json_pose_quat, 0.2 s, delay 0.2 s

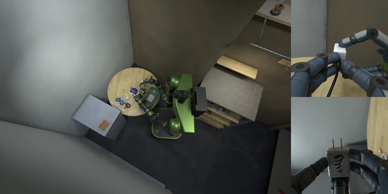R 413 -460 223, 100 2 0, 0 0 -100, 29, tips 0 -25 145, 12 22 146, -12 21 146. L 418 -413 227, 10 -99 -7, -99 -10 0, 0, tips 0 8 145, 12 -8 146, -12 -8 147. Base. Camera 333 453 1984, 2 -36 -93, -100 -7 1
{"right": {"position": [0.413, -0.460, 0.223], "rotation": [0.507, -0.504, 0.494, -0.495], "gripper": 0.029, "thumb": [0.000, -0.025, 0.145], "index": [0.012, 0.022, 0.146], "middle": [-0.012, 0.021, 0.146]}, "left": {"position": [0.418, -0.413, 0.227], "rotation": [0.456, 0.542, -0.490, 0.508], "gripper": 0.000, "thumb": [0.000, 0.008, 0.145], "index": [0.012, -0.008, 0.146], "middle": [-0.012, -0.008, 0.147]}, "base": [0.000, 0.000, 0.000]}

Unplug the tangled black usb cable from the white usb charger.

{"right": {"position": [0.412, -0.463, 0.223], "rotation": [0.505, -0.502, 0.497, -0.497], "gripper": 0.014, "thumb": [0.000, -0.001, 0.136], "index": [0.012, 0.000, 0.137], "middle": [-0.012, -0.001, 0.138]}, "left": {"position": [0.418, -0.405, 0.227], "thumb": [0.000, -0.010, 0.135], "index": [0.012, 0.006, 0.139], "middle": [-0.012, 0.008, 0.139]}}
